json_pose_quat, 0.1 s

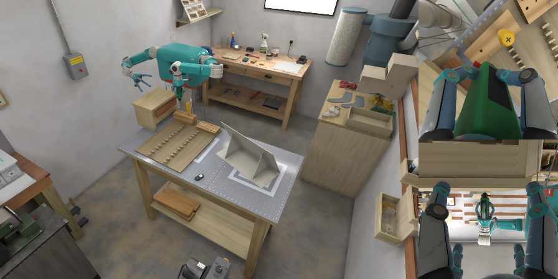R 332 -152 1226, -1 96 -29, -72 20 67, 126, tips 0 -73 123, 73 0 123, 0 73 124, -73 0 123. L 347 201 1234, 0 0 -100, -10 100 0, 36, tips 0 24 122, 25 0 122, 0 -25 122, -24 0 121. Base. Camera 1641 1237 2123, -67 -39 -63, -51 86 0
{"right": {"position": [0.332, -0.152, 1.226], "rotation": [0.229, -0.315, 0.739, 0.550], "gripper": 0.126, "thumb": [0.000, -0.073, 0.123], "index": [0.073, 0.000, 0.123], "middle": [0.000, 0.073, 0.124], "ring": [-0.073, 0.000, 0.123]}, "left": {"position": [0.347, 0.201, 1.234], "rotation": [0.001, -0.049, 0.999, -0.001], "gripper": 0.036, "thumb": [0.000, 0.024, 0.122], "index": [0.025, 0.000, 0.122], "middle": [0.000, -0.025, 0.122], "ring": [-0.024, 0.000, 0.121]}, "base": [0.000, 0.000, 0.000]}

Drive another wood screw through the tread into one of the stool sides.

{"right": {"position": [0.332, -0.151, 1.227], "ring": [-0.072, 0.000, 0.124]}, "left": {"position": [0.368, 0.244, 1.251], "rotation": [0.001, -0.088, 0.996, -0.001], "gripper": 0.021, "thumb": [0.000, -0.006, 0.102], "index": [-0.015, 0.000, 0.090], "middle": [0.000, 0.016, 0.091], "ring": [0.016, 0.000, 0.092]}}
